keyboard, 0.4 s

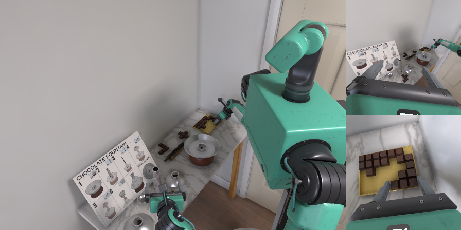R 264 1131 1463, -41 85 33, 63 0 78, 76. L -77 774 612, -14 29 94, 99 11 12, 110. Base. Camera 1163, -3 59 81, 100 5 0

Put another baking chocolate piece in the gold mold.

R> f5 w1 x4
